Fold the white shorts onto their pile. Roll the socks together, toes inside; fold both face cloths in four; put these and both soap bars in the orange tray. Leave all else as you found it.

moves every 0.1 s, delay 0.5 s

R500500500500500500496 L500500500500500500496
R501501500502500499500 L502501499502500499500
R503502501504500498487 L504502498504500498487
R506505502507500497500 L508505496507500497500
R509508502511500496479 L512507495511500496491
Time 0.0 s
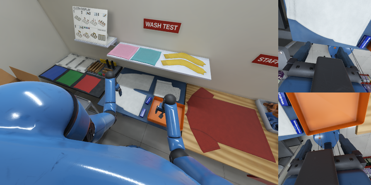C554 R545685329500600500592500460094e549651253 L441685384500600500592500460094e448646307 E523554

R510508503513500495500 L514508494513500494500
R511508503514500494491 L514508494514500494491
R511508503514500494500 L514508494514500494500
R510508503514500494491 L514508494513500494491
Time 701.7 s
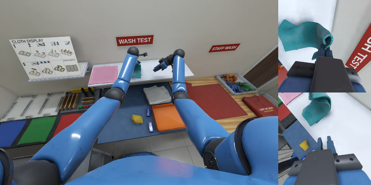C552 R531633416442576528544500590019e557615326 L487622435499572569500431572007e465599320 E494552

R501500483504509505504 L501482484
R499502482504509505500 L501482483499500500500
R497504482504509505504 L501481483
R496505481504509505500 L501481483
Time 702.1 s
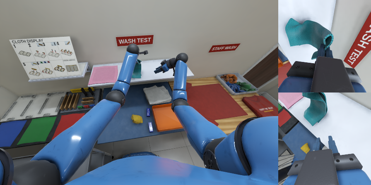C552 R533631410441572537553499585031e558624319 L488615429500573568499432573007e465603319 E494552

R495506482504509505505 L502483483
R494507484504509505500 L502485483
R493507485505509505504 L502485483
R491508486505509505500 L501486484
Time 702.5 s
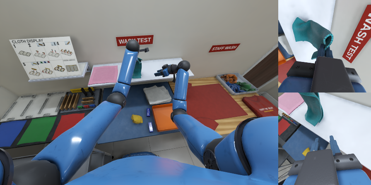C552 R533632402442564550564499576039e557635308 L488607422500574567499433574007e466605317 E494552

R489509487506509505504 L501487484
R486510487506509504500 L501488484
R484511487506510504505 L501489484
R483511489506510504500 L501491484
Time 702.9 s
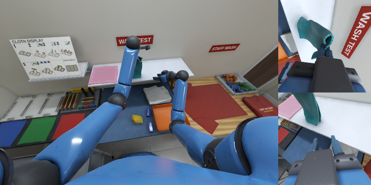C552 R531634395445556562575500566048e554645295 L489600414500574567499433574007e468607316 E494552

R483511490505509504500 L502495485
R483510491506508503500 L502498486
R483509492506507503503 L501501487
R482509492506506503500 L501502487
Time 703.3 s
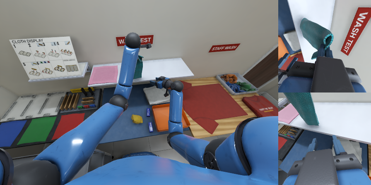C552 R525639389452547574584500555057e550652279 L490594407500574567499433574007e469608315 E494552

R481510492506506502500 L501503488
R481510493506507502500 L501504489
R481509494506507503500 L501505490
R480509495506506503500 L501506493
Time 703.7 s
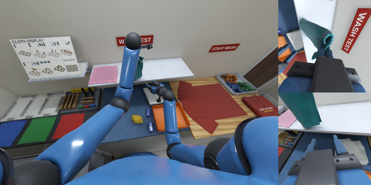C552 R518643385460537584590500543060e547655265 L490593401500574567499433574007e471610314 E494552

R480509497507505502503 L501507496
R479510498508505502500 L500508498
R478510498508506502500 L500511499
R481509498508505502500 L500512499
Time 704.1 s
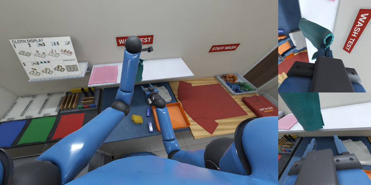C552 R509648382468528591594500533060e547656256 L491594395500574567499433574007e471613311 E494552

R484506498509505503500 L500512499
R488505502509504503500 L500512501
R492504506510503502500 L500510503
R495502508508503501500 L499508504
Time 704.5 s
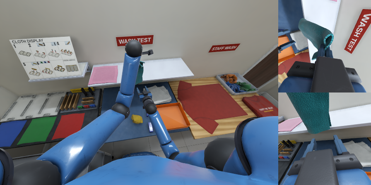C552 R500652380476516596597500525060e547657253 L491598394500574567499433574007e471616309 E494552

R497501507506502501500 L499506504
R499500504 L500503502
L500501500
hold
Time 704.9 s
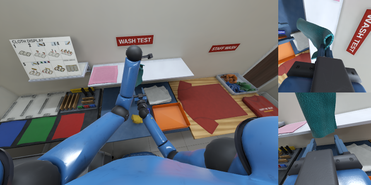C552 R493655381482502598598500518063e546657254 L491603394500574567499433574007e470620307 E494552

hold
hold
hold
hold
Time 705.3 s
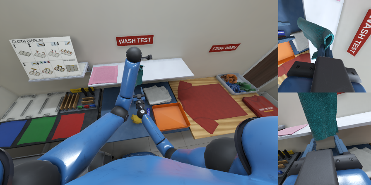C552 R492656383484495599599500516063e544656257 L491606395500574567499433574007e469621306 E494552

hold
hold
hold
hold
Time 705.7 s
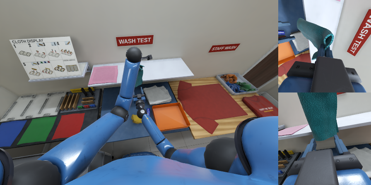C552 R492656383484495599599500516063e544656258 L491605395500574567499433574007e469621306 E494552

hold
R500500501
R499500504 L500500501
R499499505
R499499505 L500499501
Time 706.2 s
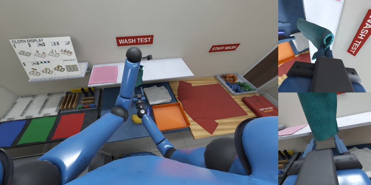C552 R492656383484495599599500516063e544656257 L491605395500574567499433574007e469621306 E494552

R499500506500501500500 L500499501
R500499506
R499499505 L500500501
R499500505 L500500501499500501500
R499500505 L500499501
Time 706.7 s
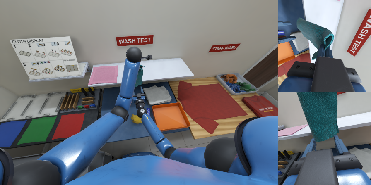C552 R492656385484495599599500516063e543656259 L491606396500574567499433574007e469621306 E494552

R500499505
R500499505500501500500 L500499501
R499500505
R498500505 L500500501
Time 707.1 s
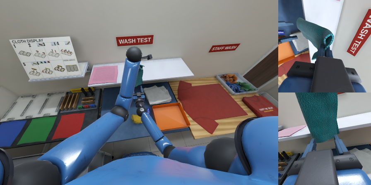C552 R492655387485495599599500515063e542656261 L491605396500574567499433574007e469620307 E494552

R499499505 L500500501
R500499505 L500499501
R500499505 L500499501
R499499505500501500500 L500500501
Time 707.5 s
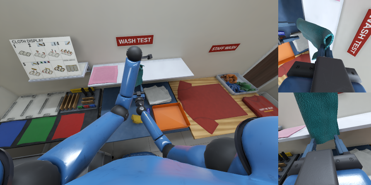C552 R492655390486495599599500514063e541655263 L491605397499574567500433574007e469620307 E494552

R499500505 L500500501
R499500505
R500499506 L500499501
R500499506
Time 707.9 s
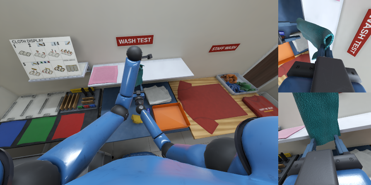C552 R491655392486495599599500514063e540655265 L491605397500574567500433574007e470619307 E494552

R500500505 L500500501
R499500505500501500500
R499499505 L500500501
R499499505
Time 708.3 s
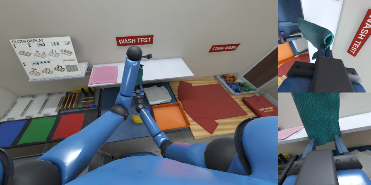C552 R491655394487495599599500513063e538654267 L491605398500574567500433574007e469619307 E494552

hold
R500500500500500500497
hold
hold
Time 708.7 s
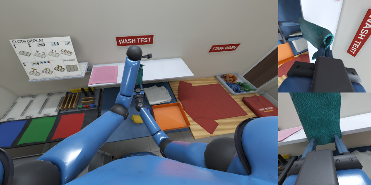C552 R491655397487495599599500513063e537654269 L491605399500574567500433574007e469619308 E494552

R500499500500500500509
hold
hold
R500500500
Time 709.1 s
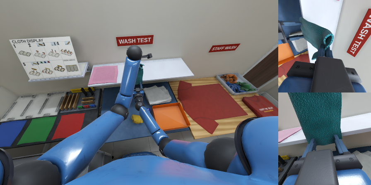C552 R490655398488495599599500512063e537654271 L491605399500574567500433574007e469619308 E494552

hold
hold
hold
hold
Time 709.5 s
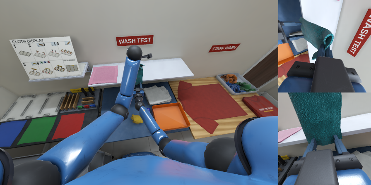C552 R490655399488495599599500512062e537654271 L491606399500574567500433574007e469619308 E494552

hold
R500500501
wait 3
R500499500
R500499501
hold
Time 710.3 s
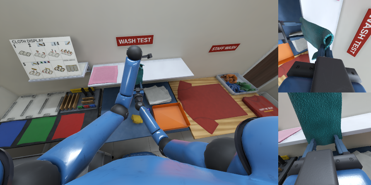C552 R490655399488495599599500512062e537653271 L491606399500574567500433574007e469619308 E494552

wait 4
L499501504
R500500501 L499502507
L499503511
L498504514
L498506515500501500500
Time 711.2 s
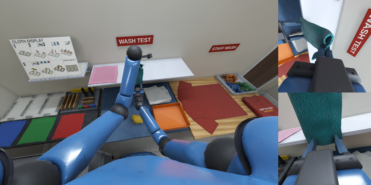C552 R490655399488495599599500512062e536653271 L491605399500574567500433574007e469619308 E494552

L498507516
R499500501 L498508515
L499509514
L499510514
